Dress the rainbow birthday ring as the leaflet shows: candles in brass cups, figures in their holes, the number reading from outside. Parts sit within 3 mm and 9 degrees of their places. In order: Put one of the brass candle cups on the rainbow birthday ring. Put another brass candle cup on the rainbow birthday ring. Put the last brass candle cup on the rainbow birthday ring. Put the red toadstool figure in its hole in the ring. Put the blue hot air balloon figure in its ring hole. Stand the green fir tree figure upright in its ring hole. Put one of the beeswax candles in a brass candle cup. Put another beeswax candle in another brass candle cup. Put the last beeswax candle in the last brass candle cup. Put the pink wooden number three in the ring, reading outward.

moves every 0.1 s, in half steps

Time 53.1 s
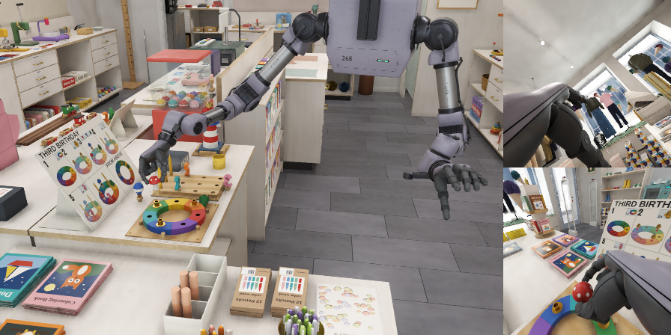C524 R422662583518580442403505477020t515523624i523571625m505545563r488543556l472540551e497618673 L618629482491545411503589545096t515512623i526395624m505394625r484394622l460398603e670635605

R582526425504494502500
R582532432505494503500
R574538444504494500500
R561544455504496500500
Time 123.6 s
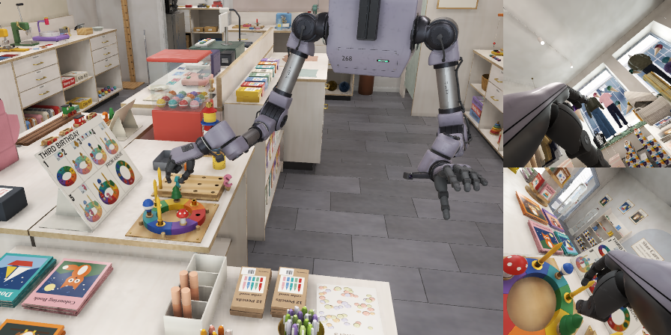C524 R435665593465593508411469466014t515526624i522567625m505543574r489540566l473537559e522632663 L618629482490545411503589545096t515512623i526395624m505394625r484394622l460398603e671635605

R471498568472522484500
R470498570472522484500
R470500570472520484500
R470500572472520484500
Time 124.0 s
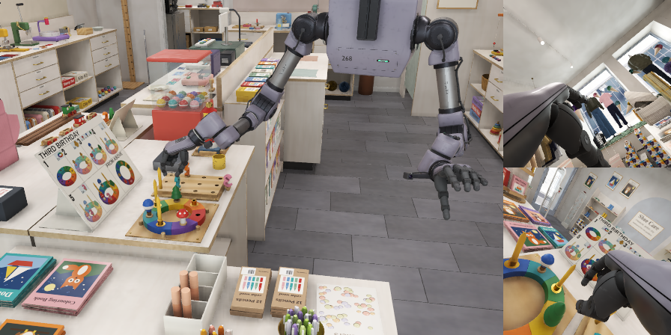C524 R429665608476597493404475487014t515526624i522567625m505543574r489540566l473537559e513628680 L618629482490545411503589545096t515512623i526395624m505394625r484394622l460398603e671635605

R470500572472520484500
R470500570472522484500
R471500568472522484500
R472502567470520484500
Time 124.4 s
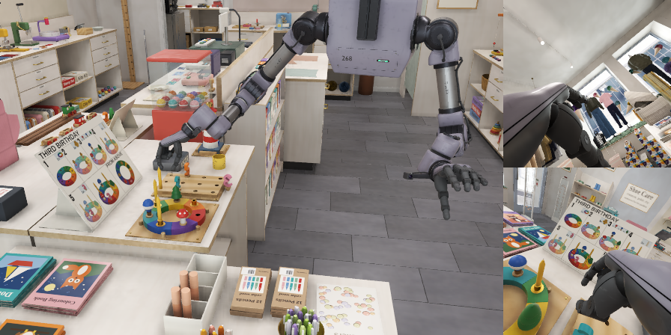C524 R424665622485596476401486506014t515526624i522567625m505543574r489540566l473537559e503616698 L618629482490545411503589545096t515512623i526395624m505394625r484394622l460398603e671635605

R473506565470520484500
R477510562469522486500
R480512557470522489500
R481518553470522489500
